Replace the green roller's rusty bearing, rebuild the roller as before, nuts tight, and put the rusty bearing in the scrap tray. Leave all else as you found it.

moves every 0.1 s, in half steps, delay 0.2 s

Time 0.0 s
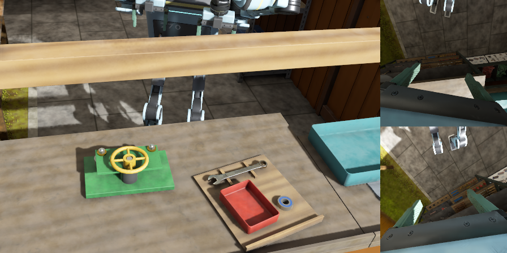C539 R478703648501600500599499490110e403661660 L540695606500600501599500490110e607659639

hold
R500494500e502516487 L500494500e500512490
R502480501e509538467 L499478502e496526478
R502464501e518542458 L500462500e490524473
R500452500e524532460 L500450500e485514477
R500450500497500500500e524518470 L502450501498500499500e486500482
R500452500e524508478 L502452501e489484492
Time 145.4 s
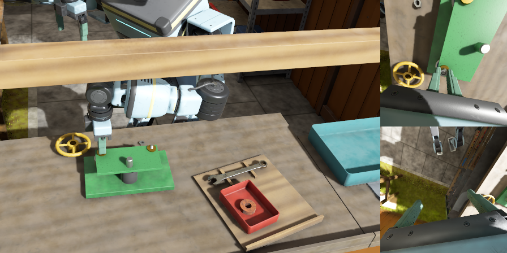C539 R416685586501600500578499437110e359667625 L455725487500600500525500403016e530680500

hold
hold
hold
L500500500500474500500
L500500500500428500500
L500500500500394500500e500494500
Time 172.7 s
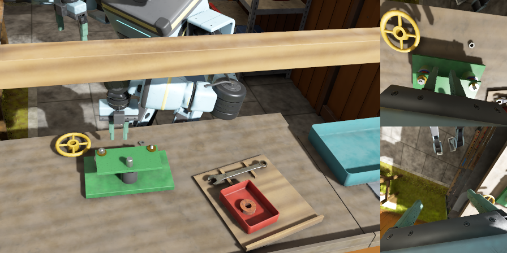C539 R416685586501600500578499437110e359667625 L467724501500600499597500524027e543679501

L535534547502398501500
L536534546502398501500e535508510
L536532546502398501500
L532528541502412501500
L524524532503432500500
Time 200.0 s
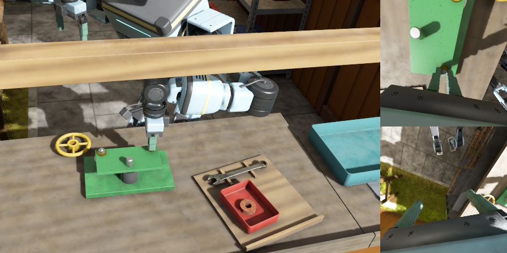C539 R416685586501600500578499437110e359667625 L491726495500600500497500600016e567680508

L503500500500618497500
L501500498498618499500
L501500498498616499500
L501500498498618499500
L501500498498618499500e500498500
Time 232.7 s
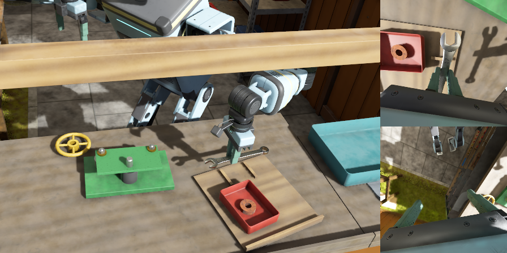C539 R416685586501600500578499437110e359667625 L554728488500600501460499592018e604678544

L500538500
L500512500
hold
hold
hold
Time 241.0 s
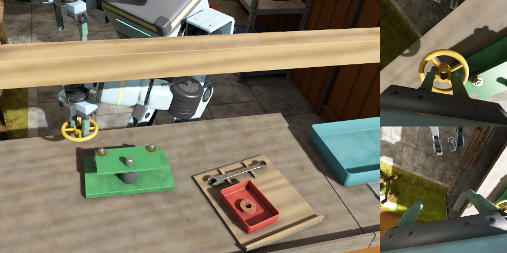C539 R416685586501600500578499437110e359667625 L438722502500600500584500445036e512682502

L597458437498498499500
L597460437e582470502
L591466442e574464507
L583476446e567480509
L564498460e549496508
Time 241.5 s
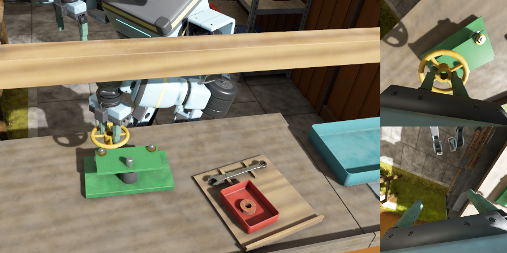C539 R416685586501600500578499437110e359667625 L464711485500600500584500446036e534677500

L541520473
L521534485
L509542494500498500500
L504526498
hold
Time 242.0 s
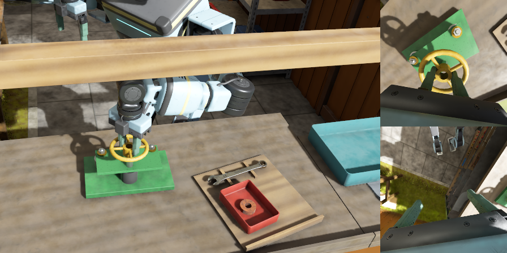C539 R416685586501600500578499437110e359667625 L476715477500600500584500446036e547676502

hold
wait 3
L500498500
L500500500
L500504500
L500508500
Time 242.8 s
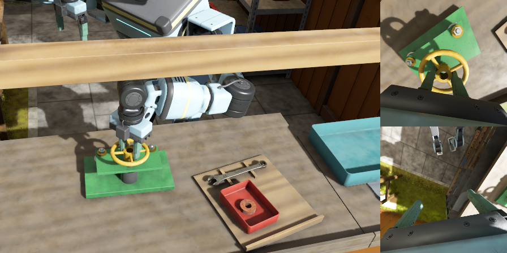C539 R416685586501600500578499437110e359666625 L476718476500600500585500447036e548677502

L500508500
L499508502500502500500
L500510500
L500510500
L500508500
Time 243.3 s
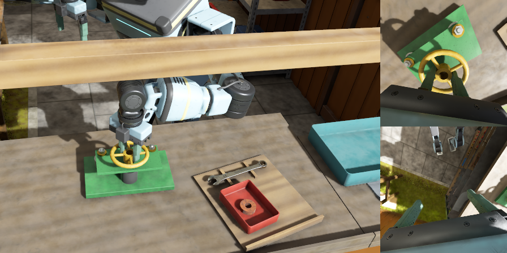C539 R416685586501600500578499437110e359666625 L476720476500600500584500446036e548678502

L500506500
L500508500
L500508500
L500508500
L500508500
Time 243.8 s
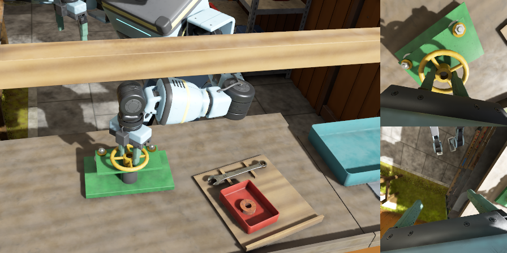C539 R416685586501600500578499437110e359666625 L476723476500600500584500446036e548680502

hold
hold
hold
L500500500500500500520
hold
hold
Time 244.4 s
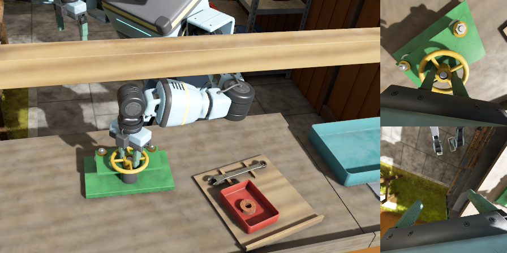C539 R416685586501600500578499437110e359666625 L476725476500600500584500446036e548680502

hold
hold
hold
L502472501
L502442504
L506422516
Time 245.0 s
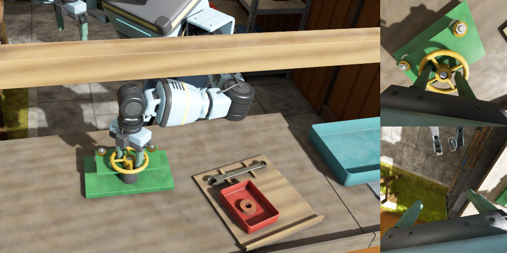C539 R416685586501600500578499437110e359667625 L476725476500600500584500446056e548680502

L514426535
L532444562
L544466586e553488516
L549480597e559488520
L549484597
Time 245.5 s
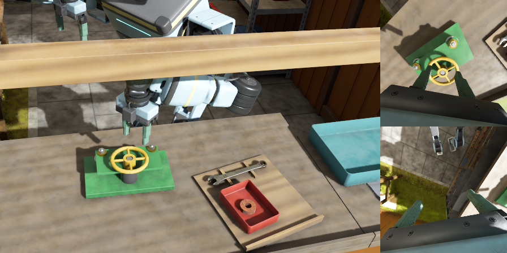C539 R416685586501600500578499437110e359666625 L481708486499600499584500446056e552675503

L539488580
L526494556
L513496529
hold
hold
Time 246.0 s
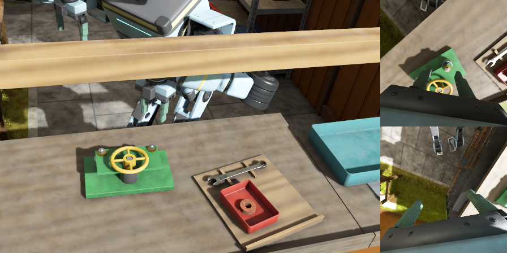C539 R416685586501600500578499437110e359667625 L491704506500600499584500446056e564673508

hold
hold
hold
hold
hold
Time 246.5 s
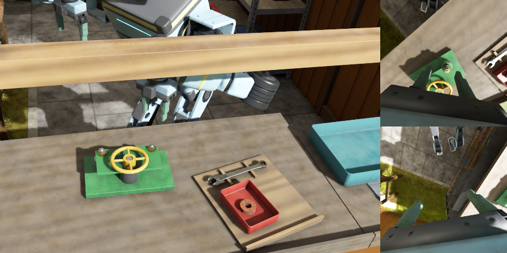C539 R416685586501600500578499437110e359666625 L492704507500600500584500446056e565673508

hold
hold
hold
hold
hold
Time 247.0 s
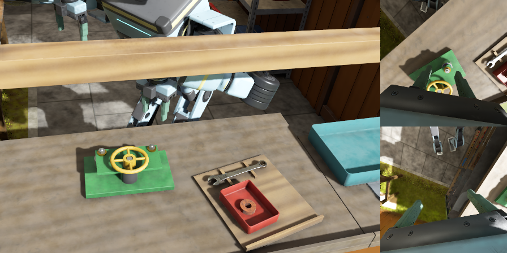C539 R416685586501600500578499437110e359666625 L492704507500600500584500446056e565673508

done
